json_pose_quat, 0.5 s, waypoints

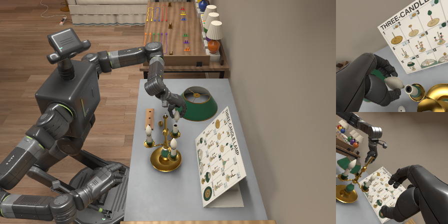R 332 -374 340, 35 54 -76, 41 64 65, 49, tips 15 15 124, 24 79 125, 6 78 125, -10 40 66, -22 39 60. L 499 67 267, 0 0 -100, -89 -45 0, 23, tips 15 -26 124, 24 -65 125, 6 -65 125, -10 -43 56, -22 -42 51. Base. Camera 612 -890 1197, -12 72 -69, 99 16 0
{"right": {"position": [0.332, -0.374, 0.340], "rotation": [0.096, 0.264, 0.901, 0.330], "gripper": 0.049, "thumb": [0.015, 0.015, 0.124], "index": [0.024, 0.079, 0.125], "middle": [0.006, 0.078, 0.125], "ring": [-0.010, 0.040, 0.066], "little": [-0.022, 0.039, 0.060]}, "left": {"position": [0.499, 0.067, 0.267], "rotation": [0.000, 0.850, -0.526, 0.000], "gripper": 0.023, "thumb": [0.015, -0.026, 0.124], "index": [0.024, -0.065, 0.125], "middle": [0.006, -0.065, 0.125], "ring": [-0.010, -0.043, 0.056], "little": [-0.022, -0.042, 0.051]}, "base": [0.000, 0.000, 0.000]}

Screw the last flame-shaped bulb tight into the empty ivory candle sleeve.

{"right": {"index": [0.024, 0.078, 0.125], "little": [-0.021, 0.039, 0.060]}, "left": {"position": [0.497, 0.069, 0.266], "gripper": 0.008, "thumb": [0.016, -0.037, 0.122], "index": [0.023, -0.058, 0.125], "middle": [0.006, -0.059, 0.123], "ring": [-0.010, -0.044, 0.056], "little": [-0.021, -0.042, 0.051]}}
